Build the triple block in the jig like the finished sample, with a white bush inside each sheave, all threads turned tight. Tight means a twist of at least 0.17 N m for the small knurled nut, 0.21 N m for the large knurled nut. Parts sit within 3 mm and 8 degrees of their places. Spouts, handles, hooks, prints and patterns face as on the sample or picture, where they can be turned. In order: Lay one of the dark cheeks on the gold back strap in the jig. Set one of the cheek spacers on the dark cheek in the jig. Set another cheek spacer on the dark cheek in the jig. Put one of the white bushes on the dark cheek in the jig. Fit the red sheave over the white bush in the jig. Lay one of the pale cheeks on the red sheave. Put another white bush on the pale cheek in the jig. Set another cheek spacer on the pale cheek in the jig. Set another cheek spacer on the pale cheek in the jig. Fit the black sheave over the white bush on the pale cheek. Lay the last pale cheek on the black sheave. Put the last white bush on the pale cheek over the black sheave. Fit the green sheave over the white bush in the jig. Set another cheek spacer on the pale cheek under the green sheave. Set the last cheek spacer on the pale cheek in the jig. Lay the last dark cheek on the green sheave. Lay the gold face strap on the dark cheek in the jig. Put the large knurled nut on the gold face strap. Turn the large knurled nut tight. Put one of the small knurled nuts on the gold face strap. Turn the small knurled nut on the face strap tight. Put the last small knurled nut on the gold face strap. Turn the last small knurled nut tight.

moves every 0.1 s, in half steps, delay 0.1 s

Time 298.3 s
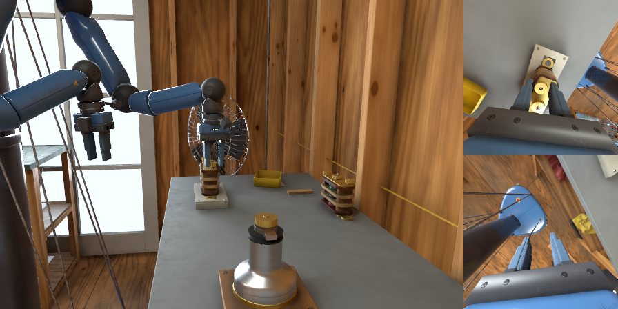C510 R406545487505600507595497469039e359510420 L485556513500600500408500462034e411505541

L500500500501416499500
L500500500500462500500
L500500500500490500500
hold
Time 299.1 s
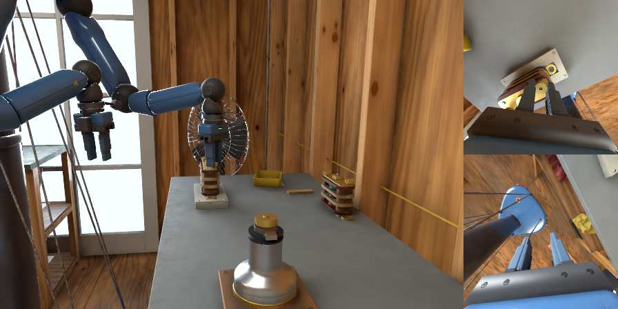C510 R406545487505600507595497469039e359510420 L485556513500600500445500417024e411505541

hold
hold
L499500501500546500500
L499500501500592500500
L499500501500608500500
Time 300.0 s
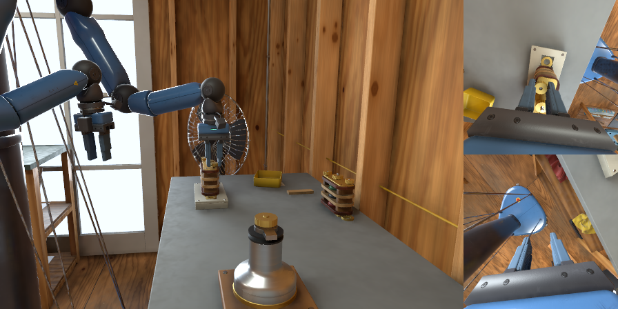C510 R406545487505600507595497469039e359510420 L485556513500600500400500499024e410505541

L497500500499610501500
L499500501501608501500
L499500501501608501500
L499500501501608501500
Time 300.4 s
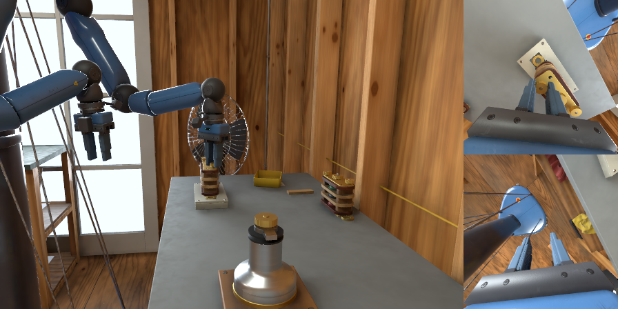C510 R406545487505600507595497469039e359510420 L485556513500600500432500573024e411505541

L499500501500608500500
L497500503500610500500
L497500503501610501500
L497500503501608501500
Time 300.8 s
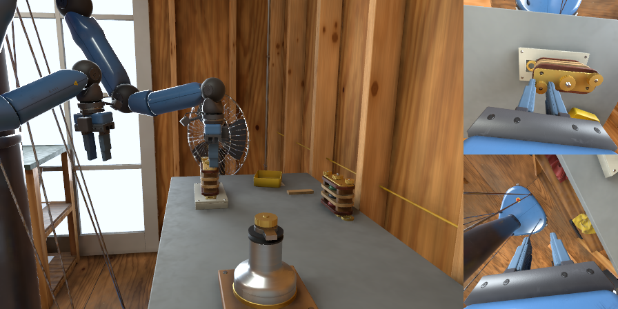C510 R406545487505600507595497469039e359510420 L485556513500600500509500600024e410505541

L497500503500608500500
L498500504500610500500
L498500504501608501500
L498500504501608499500
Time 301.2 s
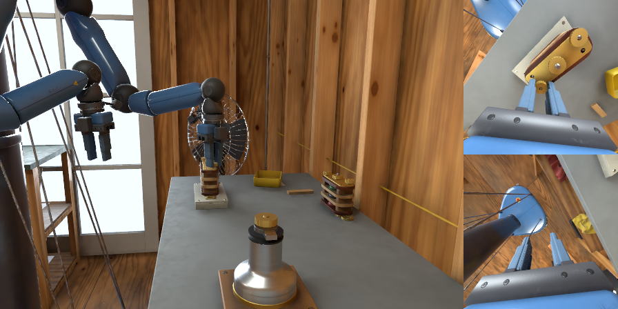C510 R406545487505600507595497469039e359510420 L485556512500600499586500552024e411505541

L498500504501608499500
L498500504500608500500
L498500504500608500500
L500500506501610499500
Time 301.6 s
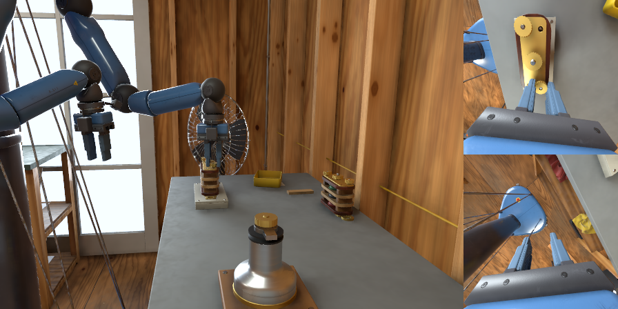C510 R406545487505600507595497469039e359510420 L485556512500600499598500482024e411505541

L501500504501610499500
L501500504501608499500
L500500503501608499510
L500500503501608499500
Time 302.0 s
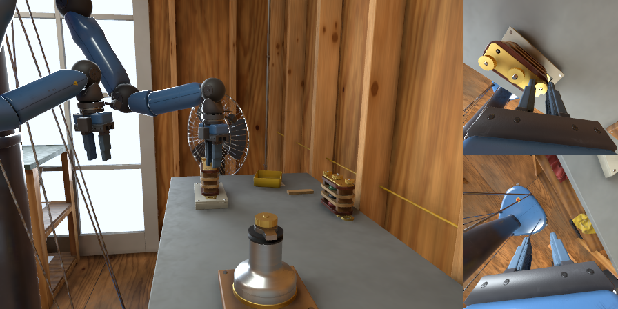C510 R406545487505600507595497469039e359510420 L485556513500600500552500415024e411505541

L500500503500600500500
L500500503500562500500
L501498501500514500500
L500498500500458500500
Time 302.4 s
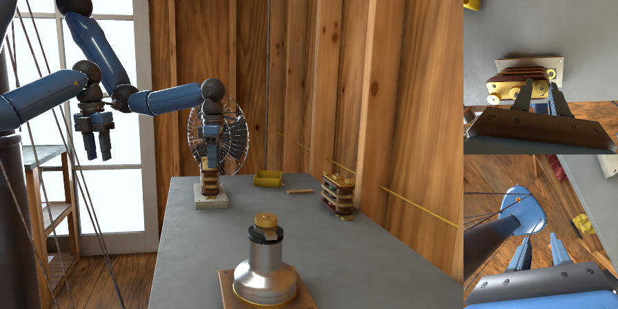C510 R406545487505600507595497469039e359510420 L485556513500600500487500401034e410505542

L501498499500412500500
L501500499501394499500
L500500500501392499500
L499500501500392500500
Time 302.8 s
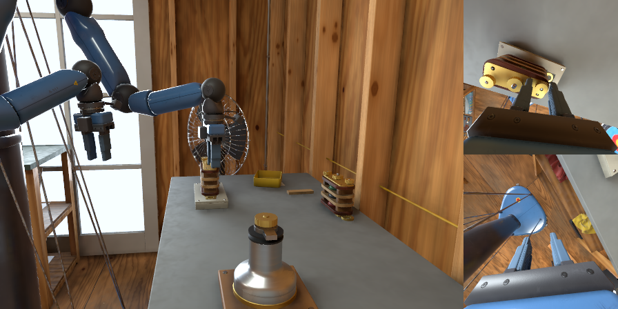C510 R406545487505600507595497469039e359510420 L485556513500600500540500408034e411505541

L500498500500390500500
L500498500500390500500
L500500500500392500500
L500500500500392500500
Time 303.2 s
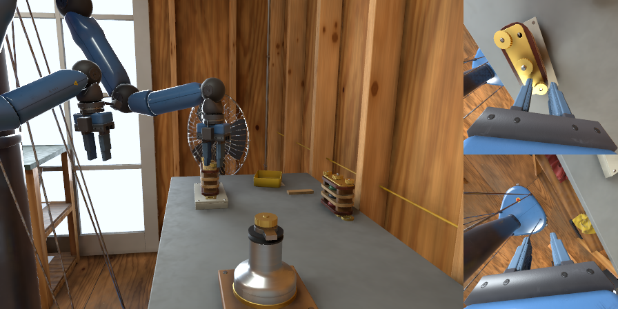C510 R406545487505600507595497469039e359510420 L485556513500600500595500468034e411505541

L500500500500392500500
L500500500500392500500
L500498500500390500500
L500498500500390500500
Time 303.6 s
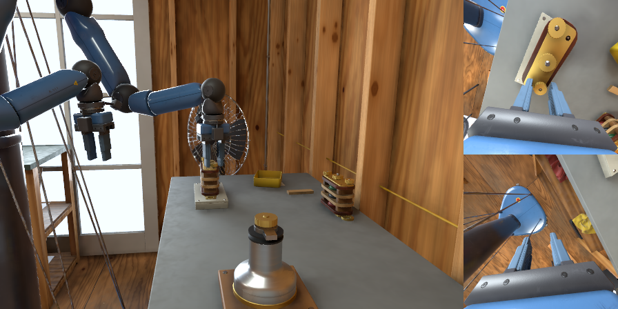C510 R406545487505600507595497469039e359510420 L485556513500600500587500548034e411505541

L500500500500392500500
L500500500500392500500
L500500500499392499500
L499500499499392499500
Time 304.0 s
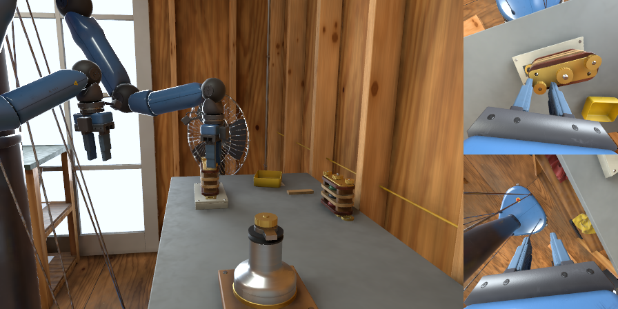C510 R406545487505600507595497469039e359510420 L485556513500600500522500597034e411504541

L497500500500392500500
L499498501500390500500
L500498500500390500500
L500500500500392500500
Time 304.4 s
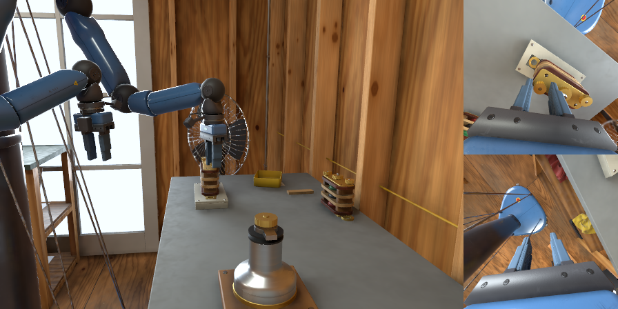C510 R406545487505600507595497469039e359510420 L485556513500600500443500582034e410505541

L500500500500392500500
L500500500500392500500
L500500500500392500500
L500500500500392500500
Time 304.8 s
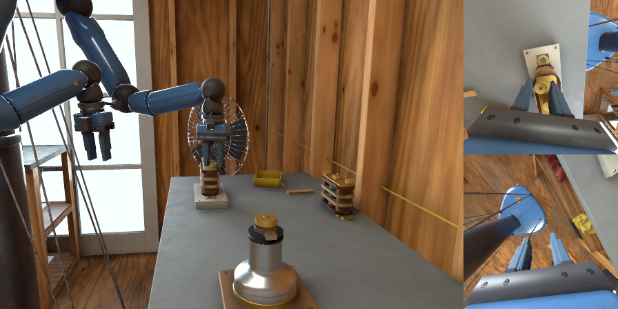C510 R406545487505600507595497469039e359510420 L485556513500600500401500513034e411505541

L500498500500390500486
L500498500500390500500
L500500500499400499500
L500500500500438500500
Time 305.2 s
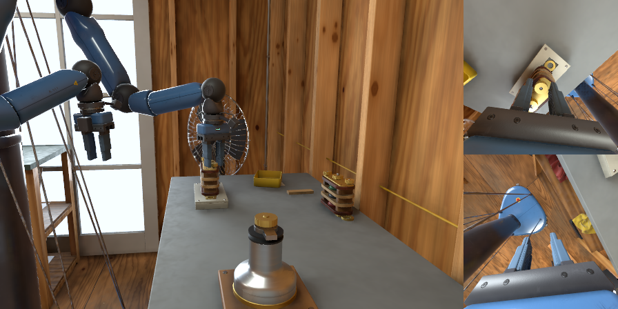C510 R406545487505600507595497469039e359510420 L485556513500600500431500428034e411505541

L499500501500478500500
hold
hold
L500498500500502500494
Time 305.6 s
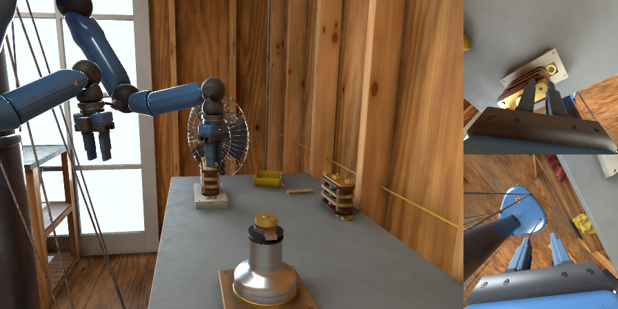C510 R406545487505600507595497469039e359510420 L485556513500600500445500416024e411505541

hold
hold
hold
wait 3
L499496501500546500500
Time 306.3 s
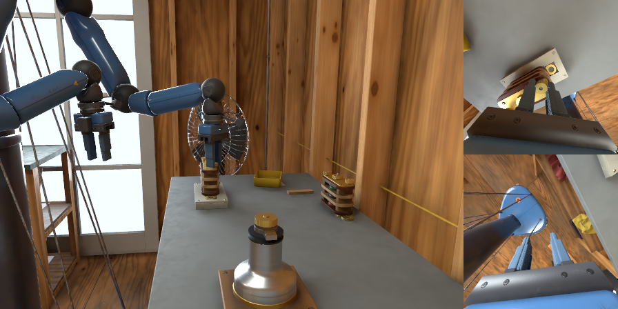C510 R406545487505600507595497469039e359510420 L485556513500600500445500417024e411505541

L499498501500592500500
L500498500500606500500
L500496500500608500500
L500498500500610500500
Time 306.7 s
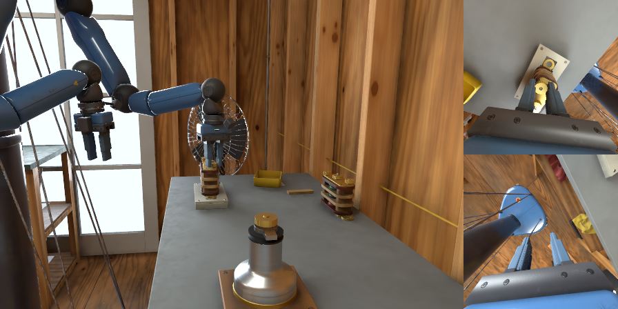C510 R406545487505600507595497469039e359510420 L485556513500600500403500478024e411505541

L500498500500610500500
L499498501500608500500
L499498501500608500500
L499498501500610500500
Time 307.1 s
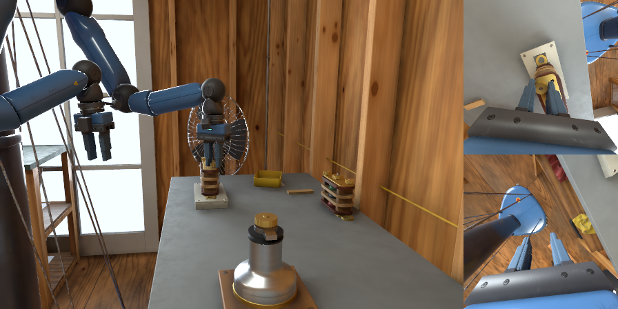C510 R406545487505600507595497469039e359510420 L485556513500600500418500557024e411505541

L499498501500608500500
L499498501500608500500
L499498501500610500500
L499498501500610500500
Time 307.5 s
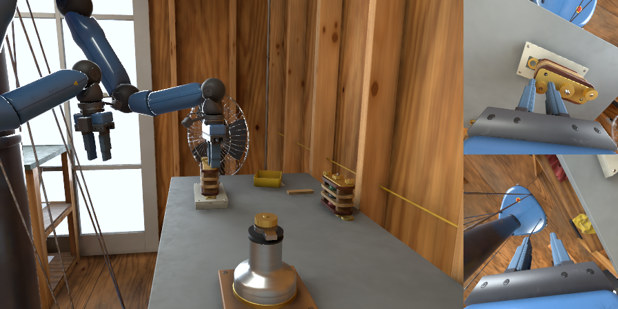C510 R406545487505600507595497469039e359510420 L485556513500600500477500597024e411505541

L497498503500608500500
L497498503500608500500
L497498503500608500500
L497498503500608500500
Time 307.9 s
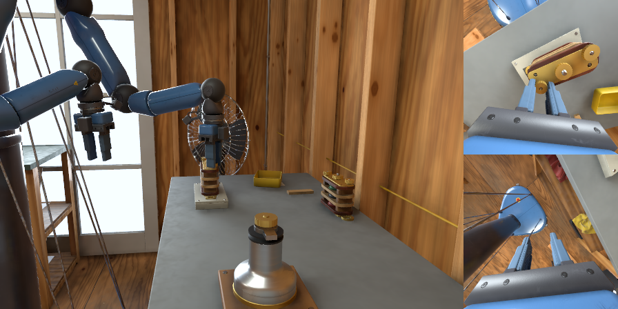C510 R406545487505600507595497469039e359510420 L485556513500600500557500582024e410505541

L498498504501608501500
L498498504501608501500
L498498504500610500500
L498498504500610500500
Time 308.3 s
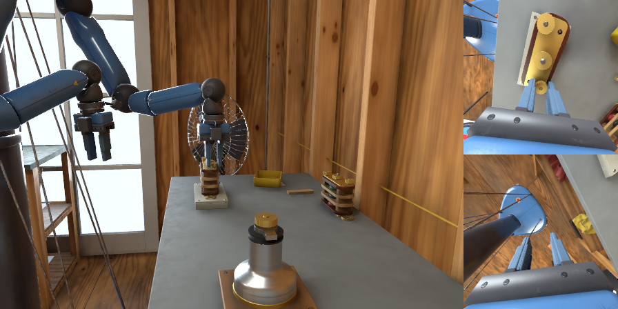C510 R406545487505600507595497469039e359510420 L485556513500600500599500513024e411505541

L498498504501608499500
L500498503501608499500
L500498503500608500500
L500498503500608500500
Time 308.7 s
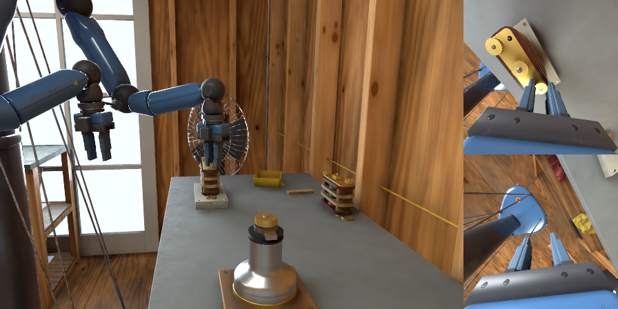C510 R406545487505600507595497469039e359510420 L485556513500600500569500428024e411505541

L499498501500610500510
L499498501500610500500
L500498503500600500500
L500498503500562500500
